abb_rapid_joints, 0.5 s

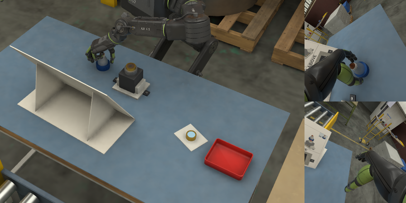R joints 120 28 -78 66 -99 95 -144, 581 -179 1191, 0 0 -100, 100 0 0, 96, tips 15 -12 123, 21 106 124, 4 106 125, -13 107 122, -28 104 102. L joints 120 45 -120 128 80 -39 36, 394 72 904, 0 0 -100, -61 79 -1, 64, tips 15 -7 125, 24 -86 126, 6 -86 126, -10 -40 63, -22 -39 57. Torso joints 319. Base. Camera 1202 1122 2069, -50 -46 -73, -70 71 2
T_ROB_R: MoveAbsJ [119.6,28.1,-78.3,65.5,-99.4,94.7,-143.6], vmax, fine, tool0;
T_ROB_R: g_MoveTo 96.0;
T_ROB_R: Set_thumb [14.9,-12.0,123.1];
T_ROB_R: Set_index [21.1,105.6,124.2];
T_ROB_R: Set_middle [3.9,106.3,125.3];
T_ROB_R: Set_ring [-12.5,106.7,121.6];
T_ROB_R: Set_little [-28.2,104.3,102.2];
T_ROB_L: MoveAbsJ [119.9,44.9,-119.6,127.9,79.9,-38.8,36.5], vmax, fine, tool0;
T_ROB_L: g_MoveTo 64.1;
T_ROB_L: Set_thumb [15.0,-7.2,124.6];
T_ROB_L: Set_index [23.6,-86.4,125.5];
T_ROB_L: Set_middle [6.4,-86.3,125.6];
T_ROB_L: Set_ring [-9.9,-40.2,62.9];
T_ROB_L: Set_little [-21.7,-39.2,56.7];
Set_torso [319.0];
Set_base [0.0,0.0,0.0];

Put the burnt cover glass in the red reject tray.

T_ROB_L: MoveAbsJ [132.9,50.4,-113.2,124.1,104.4,-50.3,23.0], vmax, fine, tool0;
T_ROB_L: g_MoveTo 64.2;
T_ROB_L: Set_thumb [15.0,-7.4,124.7];
T_ROB_L: Set_index [23.6,-87.0,125.5];
T_ROB_L: Set_middle [6.4,-86.1,125.6];
T_ROB_L: Set_ring [-9.9,-40.2,65.4];
T_ROB_L: Set_little [-20.7,-39.2,58.7];
Set_base [-0.1,-0.1,0.0];
